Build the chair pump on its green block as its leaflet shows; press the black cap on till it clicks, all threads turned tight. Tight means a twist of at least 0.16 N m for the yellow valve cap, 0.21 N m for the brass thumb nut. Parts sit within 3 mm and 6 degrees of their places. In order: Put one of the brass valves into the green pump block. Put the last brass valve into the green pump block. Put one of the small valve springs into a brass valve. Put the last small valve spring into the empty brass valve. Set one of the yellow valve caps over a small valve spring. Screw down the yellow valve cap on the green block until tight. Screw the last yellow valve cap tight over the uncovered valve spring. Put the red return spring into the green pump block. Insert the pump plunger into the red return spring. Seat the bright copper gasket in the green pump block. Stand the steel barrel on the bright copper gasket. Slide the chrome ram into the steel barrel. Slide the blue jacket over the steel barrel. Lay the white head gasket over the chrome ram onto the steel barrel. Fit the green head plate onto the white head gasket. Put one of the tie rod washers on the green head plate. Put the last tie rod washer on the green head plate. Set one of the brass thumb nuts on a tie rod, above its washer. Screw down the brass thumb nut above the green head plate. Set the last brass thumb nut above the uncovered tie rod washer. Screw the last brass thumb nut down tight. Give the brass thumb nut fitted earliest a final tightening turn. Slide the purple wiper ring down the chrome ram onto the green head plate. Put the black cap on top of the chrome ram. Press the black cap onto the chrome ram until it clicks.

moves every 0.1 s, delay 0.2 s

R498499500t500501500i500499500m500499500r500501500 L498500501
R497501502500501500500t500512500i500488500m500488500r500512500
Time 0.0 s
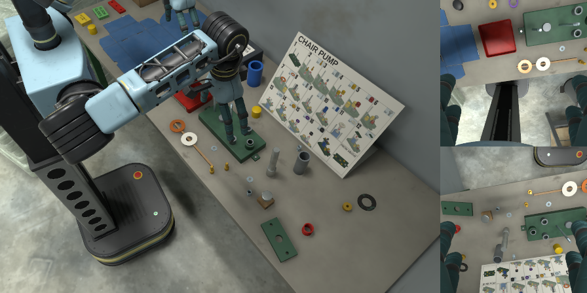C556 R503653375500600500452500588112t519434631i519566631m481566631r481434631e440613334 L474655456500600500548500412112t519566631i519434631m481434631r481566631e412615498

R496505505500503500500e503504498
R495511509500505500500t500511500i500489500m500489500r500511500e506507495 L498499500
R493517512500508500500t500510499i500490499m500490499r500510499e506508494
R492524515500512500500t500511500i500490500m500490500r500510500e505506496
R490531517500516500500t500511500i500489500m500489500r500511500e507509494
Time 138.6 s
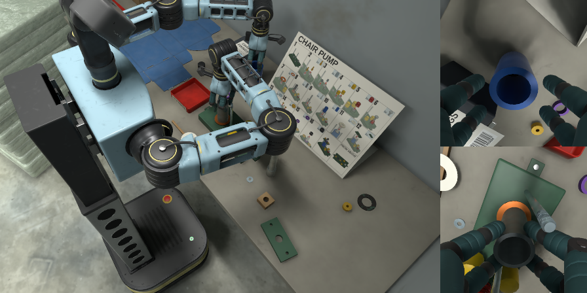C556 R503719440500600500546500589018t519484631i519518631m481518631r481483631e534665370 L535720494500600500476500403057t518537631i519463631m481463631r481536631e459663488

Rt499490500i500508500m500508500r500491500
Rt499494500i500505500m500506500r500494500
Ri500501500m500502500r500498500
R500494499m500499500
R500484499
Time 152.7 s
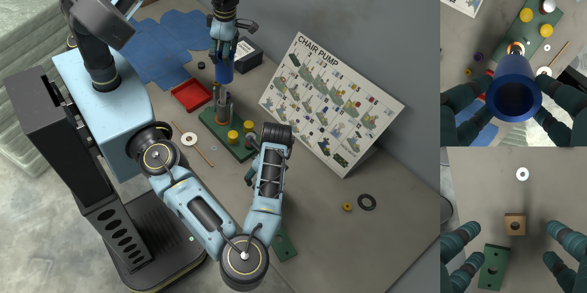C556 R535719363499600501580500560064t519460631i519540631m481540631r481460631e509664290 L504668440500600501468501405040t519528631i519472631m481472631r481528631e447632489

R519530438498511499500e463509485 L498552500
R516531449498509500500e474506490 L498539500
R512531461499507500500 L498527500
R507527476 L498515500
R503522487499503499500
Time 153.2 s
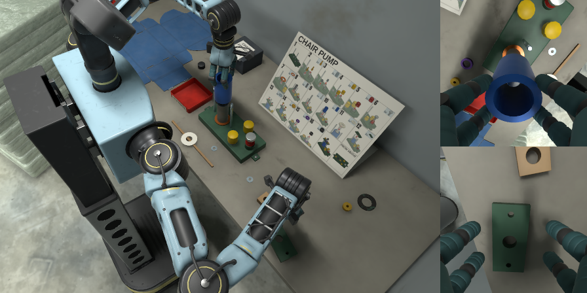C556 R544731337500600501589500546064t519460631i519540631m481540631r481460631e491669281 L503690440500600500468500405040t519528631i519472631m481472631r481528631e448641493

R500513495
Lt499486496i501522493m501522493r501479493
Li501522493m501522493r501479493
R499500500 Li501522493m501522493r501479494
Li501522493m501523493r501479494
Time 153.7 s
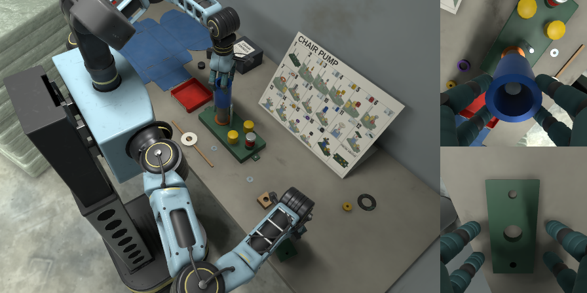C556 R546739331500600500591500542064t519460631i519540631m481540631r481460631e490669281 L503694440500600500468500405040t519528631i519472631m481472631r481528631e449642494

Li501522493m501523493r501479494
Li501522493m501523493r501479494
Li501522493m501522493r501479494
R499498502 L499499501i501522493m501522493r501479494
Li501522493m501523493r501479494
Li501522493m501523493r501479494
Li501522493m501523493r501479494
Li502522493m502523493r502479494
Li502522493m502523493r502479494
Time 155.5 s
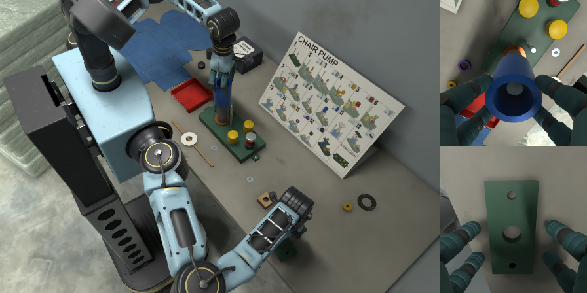C556 R546739331500600500591500542064t519460631i519540631m481540631r481460631e490669281 L503695440500600500468501405040t519528630i519472631m481472631r481527630e449643494

L499504501i502522493m502523493r502479494
Li502522493m502523493r502479494
Li502522493m502523493r502479494
Li502522494m502523493r502479494
Li502522494m502523493r502479494
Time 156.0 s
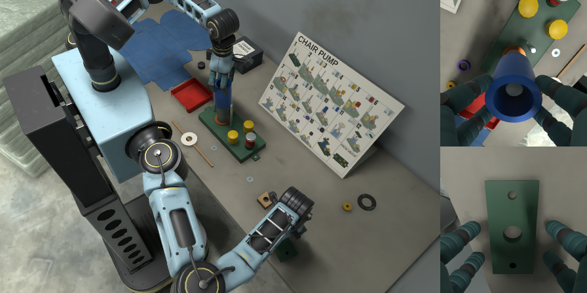C556 R546739331500600500591500542064t519460631i519540631m481540631r481460631e490669281 L503695440501600500468500405040t518528630i519472631m481472631r481527630e449643494

Li502522494m502523493r502479494
Li502522493m502523493r502479494
L498498500i502522493m502523492r502479494
L498494500i502522493m502523492r502479494
L498494500i502522494m502523493r502479494
Li502522494m502522493r502479494
Li502522494m502522493r502478494
Li502522494m502522493r502478494
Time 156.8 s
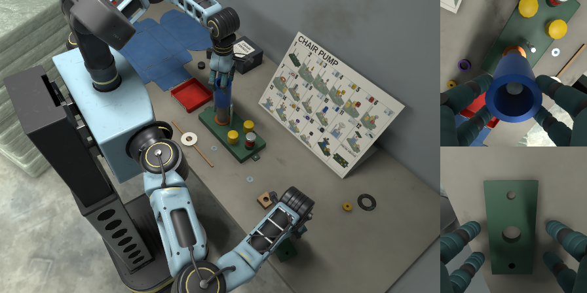C556 R546739331500600500591500542064t519460631i519540631m481540631r481460631e490669281 L503694440500600500468500405040t518529630i519472631m481472631r481528631e448643494

Li502522494m502522493r502478494
Li502522493m502522492r502478493
Li502522493m502522492r502478493
L499500500i502522493m502522492r502478493
L499501500i502522493m502522493r502478493
L500502501i502522493m502522493r502478493
L499503501i502522493m502522493r502478493
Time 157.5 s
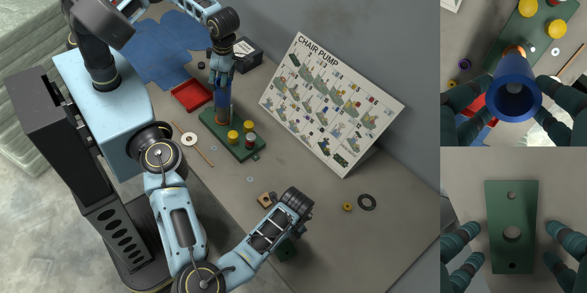C556 R546739331500600500591500542064t519460631i519540631m481540631r481460631e490669281 L503694440500600501468501405040t518529631i519472631m481472631r481528631e449642494

L499503501i502522493m502522493r502478493
L498504500i502522493m502522493r502478493
L498504500i502522493m502522493r502479493
Li502522493m502522493r502479493
Li502522493m502522493r502479493
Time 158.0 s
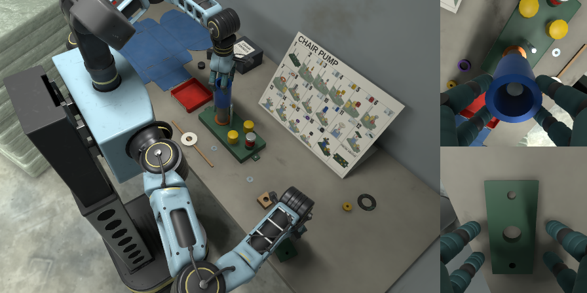C556 R546739331500600500591500542064t519460631i519540631m481540631r481460631e490669281 L503695440500600500468500405040t518529630i519472631m481472631r481527631e449643494

Li502522493m502522493r502479494
Li502522493m502522493r502479494
Li502522493m502522493r502479494
Li502522493m502522493r502479494
Li502522493m502522493r502479494
L499499501i502522493m502522493r502479494
L499494501i502522493m502522493r502479494
L499494500i502522493m502522493r502479494
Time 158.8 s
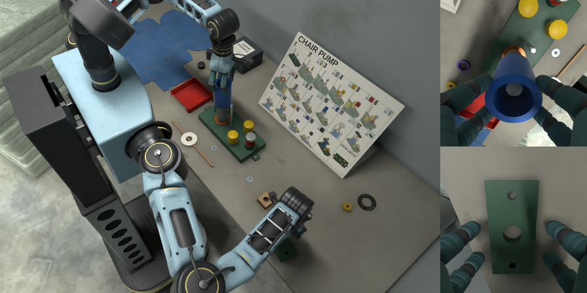C556 R546739331500600500591500542064t519460631i519540631m481540631r481460631e490669281 L503695440500600500468500405040t518529630i519472631m481472631r481527630e449643494

Li502522493m502522493r502479493
Li502522493m502522493r502478493
Li502522493m502522493r502478493
Li502522493m502522493r502479493
L498499501i502522493m502522493r502479493
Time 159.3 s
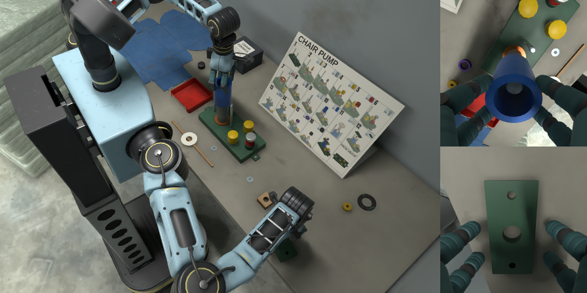C556 R546739331500600500591500542064t519460631i519540631m481540631r481460631e490669281 L503694440500600500468500405040t518529631i519472631m481472631r481528630e449643494

Li502522493m502522493r502479493
L499500500i502522493m502522493r502479493
L499502500i502522493m502522493r502479493
L499503500i502522493m502522493r502479493
L499503500i502522493m502522493r502479493
L499503500i502522493m502522493r502479493
L498503500i502522493m502522493r502479493
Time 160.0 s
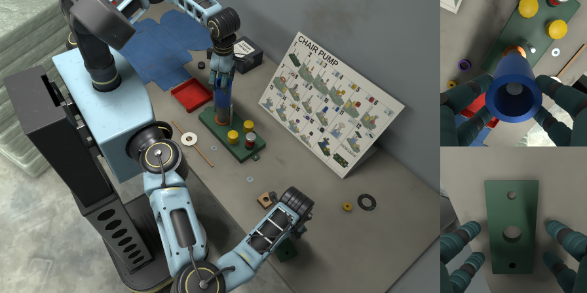C556 R546739331500600500591500542064t519460631i519540631m481540631r481460631e490669281 L503694440500600501468500405040t518529631i519472631m481472631r481528630e449643494

L498504500i502522493m502522493r502479493
Li502522493m502522493r502479493
Li502522493m502522493r502479493
Li502522493m502522493r502479493
Li502522493m502522493r502479493
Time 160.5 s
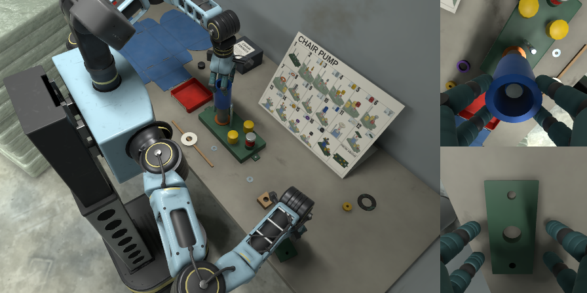C556 R546739331500600500591500542064t519460631i519540631m481540631r481460631e490669281 L503696440500600501468501405040t518529631i519472631m481472631r481528630e449643494

Li502522493m502522493r502479493
Li502522493m502522493r502479493
Li502522493m502522493r502479493
Li502522493m502522493r502479493
L499501501i502522493m502522493r502479493
L499509501i502522493m502522493r502479493
L498517501i502522493m502522493r502479493e501505501
L498527500i502522493m502522493r502479494e502508501
L498532500i502522493m502522493r502479494
L498536500i502522493m502522493r502479493
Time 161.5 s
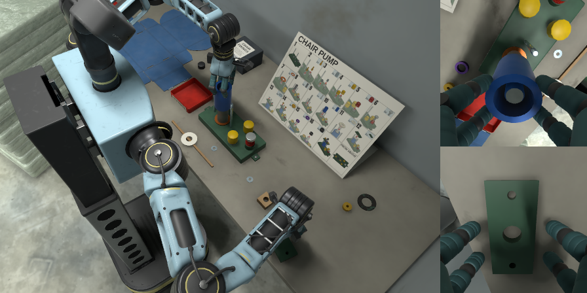C556 R546739331500600500591500542064t519460631i519540631m481540631r481460631e490669281 L503700440500600500468500405040t518529631i519472631m481472631r481528630e449644494

L498536500i502522493m502522493r502478493
L498533501i502522493m502522493r502478493
L498527501i502522493m502522493r502479493
L499517500i502522493m502522493r502479493
L498508500i502522493m502522493r502479493
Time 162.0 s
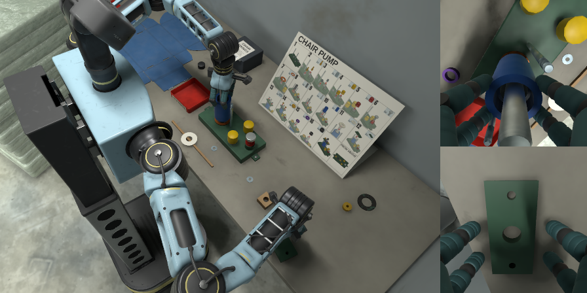C556 R546739331500600500591500542064t519460631i519540631m481540631r481460631e490669281 L503714440500600500468500405040t518529631i519472631m481472631r481528630e450650495

Li502522493m502522493r502478493
Li502522493m502522493r502479493
Li502522493m502522493r502479493
Li502522493m502522493r502479493
L499500500t500493499i501511498m501512498r501489498
Lt500501500i500499500m500501500r500500501
Lt500502500i500498500m500498500r500502500
Lt500504500i500496500m500496500r500504500
Lt500506500i500494500m500494500r500506500
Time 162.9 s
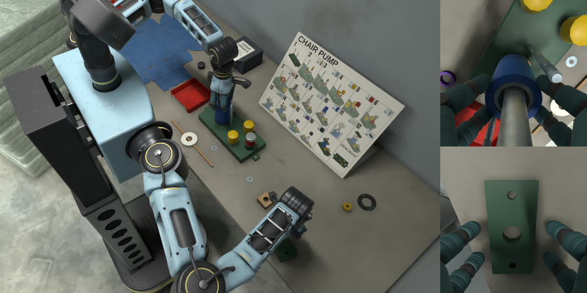C556 R546739331500600500591500542064t519460631i519540631m481540631r481460631e490669281 L503717440500600500468500405044t519530631i519470631m481470631r481529631e451652495

Lt500506500i500494500m500494500r500507500
Lt500503500m500496500r500505500
Li500498500r500502500
L498494501
L499485500
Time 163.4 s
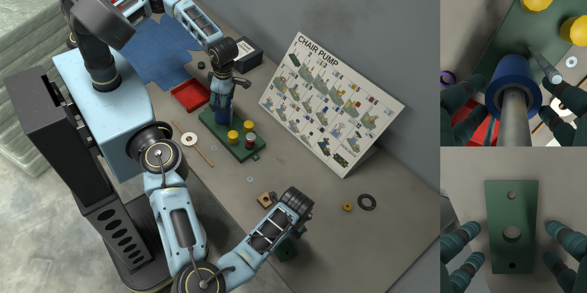C556 R546739331500600500591500542064t519460631i519540631m481540631r481460631e490669281 L503717440500600501468501405056t519536631i519464631m481464631r481536631e451652495

L499470500
L499456500
L498448501t500501500i500499500m500499500r500501500
L497449501
L489460502500501500500
